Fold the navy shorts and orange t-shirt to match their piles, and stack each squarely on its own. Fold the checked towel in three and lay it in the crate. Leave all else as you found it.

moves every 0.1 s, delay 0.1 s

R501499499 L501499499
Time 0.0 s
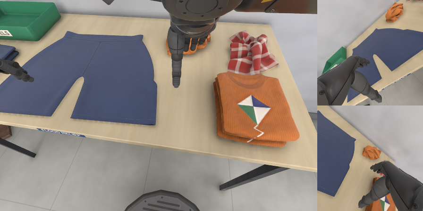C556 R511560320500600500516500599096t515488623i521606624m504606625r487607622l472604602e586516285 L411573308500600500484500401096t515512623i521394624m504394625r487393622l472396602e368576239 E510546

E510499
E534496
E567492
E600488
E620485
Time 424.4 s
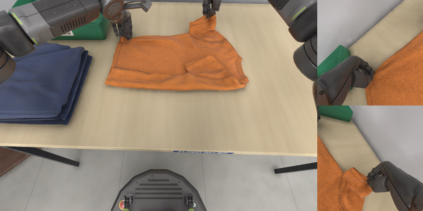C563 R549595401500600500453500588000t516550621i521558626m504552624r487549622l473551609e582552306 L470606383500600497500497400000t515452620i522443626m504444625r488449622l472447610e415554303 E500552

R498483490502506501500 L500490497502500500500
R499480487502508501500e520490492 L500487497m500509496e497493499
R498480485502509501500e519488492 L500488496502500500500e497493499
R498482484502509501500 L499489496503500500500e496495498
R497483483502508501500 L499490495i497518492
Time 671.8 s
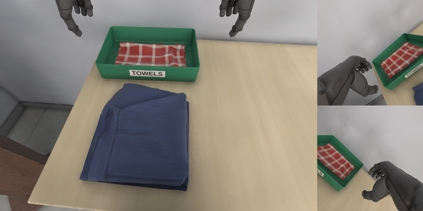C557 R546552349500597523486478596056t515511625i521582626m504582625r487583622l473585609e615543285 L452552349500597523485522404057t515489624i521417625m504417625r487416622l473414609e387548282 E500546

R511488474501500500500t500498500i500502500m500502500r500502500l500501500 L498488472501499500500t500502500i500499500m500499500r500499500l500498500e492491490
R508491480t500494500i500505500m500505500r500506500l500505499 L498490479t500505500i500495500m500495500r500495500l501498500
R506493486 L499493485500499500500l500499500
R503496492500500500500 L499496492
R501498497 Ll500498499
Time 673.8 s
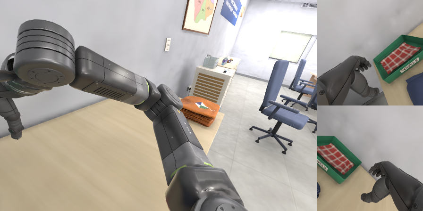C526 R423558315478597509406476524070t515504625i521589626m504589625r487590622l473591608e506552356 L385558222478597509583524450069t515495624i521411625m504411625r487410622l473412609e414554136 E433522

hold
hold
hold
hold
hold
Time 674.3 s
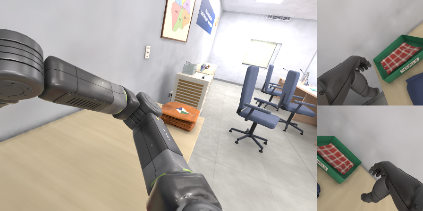C524 R417558308477597508404476517070t515504625i521589626m504589625r487590622l473591608e496552356 L386559213477597507587524457069t515495624i521411625m504411625r487410622l473412609e422555130 E428520

hold
hold
hold
hold
hold
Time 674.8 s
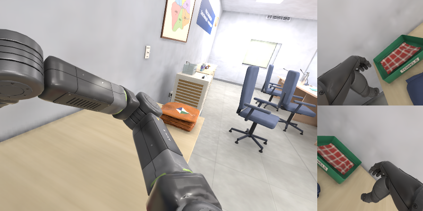C524 R417558308477597508404476517070t515504625i521589626m504589625r487590622l473591608e496552356 L386559213477597507587524457069t515495624i521411625m504411625r487410622l473412609e422555130 E428520

done
